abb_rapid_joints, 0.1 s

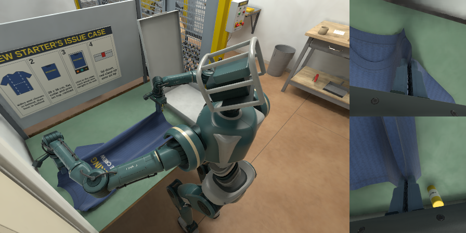R joints 91 5 -96 69 -86 83 -33, 507 36 89, 0 5 -100, 99 14 1, 3. L joints 57 76 -52 67 70 -91 85, 417 647 90, -2 19 -98, 99 12 1, 4. Torso joints 346. Base. Camera -257 502 907, 56 -44 -70, -61 -79 2
T_ROB_R: MoveAbsJ [90.7,4.7,-95.7,69.4,-86.2,82.6,-33.4], vmax, fine, tool0;
T_ROB_R: g_MoveTo 3.4;
T_ROB_L: MoveAbsJ [57.0,76.4,-51.7,67.2,69.9,-91.3,84.9], vmax, fine, tool0;
T_ROB_L: g_MoveTo 3.9;
Set_torso [346.0];
Set_base [0.0,0.0,0.0];

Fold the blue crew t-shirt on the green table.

T_ROB_R: MoveAbsJ [92.4,7.1,-95.1,75.6,-86.1,83.1,-29.7], vmax, fine, tool0;
T_ROB_L: MoveAbsJ [55.7,80.7,-50.7,72.2,72.8,-91.4,86.2], vmax, fine, tool0;
T_ROB_L: g_MoveTo 3.6;
Set_base [-0.1,0.0,0.0];
